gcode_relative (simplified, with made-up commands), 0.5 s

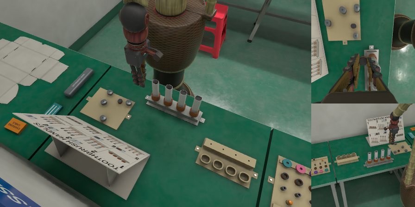R 491 108 193, 0 -1 -100, -100 -7 0, 19. Base. Camera 895 424 787, -47 -29 -84, -50 86 -2

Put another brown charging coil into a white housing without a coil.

G91 G1 X-40.8 Y86.3 Z17.4 A0.0 B0.0 C0.0 S8.6
